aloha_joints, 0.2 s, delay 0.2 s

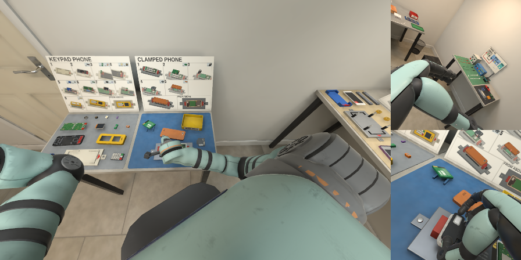R joints 14 16 -44 115 18 -103 119, 400 -55 889, 18 33 -93, 88 -48 0, 28, tips 14 13 92, 14 69 92, 5 38 53. L joints 67 -2 38 132 72 100 -132, 354 491 1366, 74 66 -17, 68 -70 21, 81, tips 13 10 103, 18 -89 104, 3 -89 105. Torso joints 339. Base. Head -31 53. Camera 77 -38 1459, 48 -31 -82, -51 -86 2
[1.172, -0.040, 0.664, 2.311, 1.258, 1.744, -2.298, 1.00, 0.013, 0.010, 0.103, 0.018, -0.089, 0.104, 0.003, -0.089, 0.105, 0.248, 0.274, -0.775, 2.007, 0.316, -1.803, 2.069, 0.34, 0.014, 0.013, 0.092, 0.014, 0.069, 0.092, 0.005, 0.038, 0.053, 0.339, 0.000, 0.000, 0.000, -0.538, 0.924]

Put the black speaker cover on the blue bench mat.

[1.171, -0.040, 0.665, 2.311, 1.259, 1.744, -2.298, 1.00, 0.013, 0.010, 0.103, 0.018, -0.089, 0.104, 0.003, -0.089, 0.105, 0.273, 0.229, -0.761, 2.003, 0.336, -1.860, 2.066, 0.15, 0.014, 0.030, 0.085, 0.015, 0.052, 0.086, 0.005, 0.038, 0.053, 0.339, 0.000, 0.000, 0.000, -0.538, 0.924]
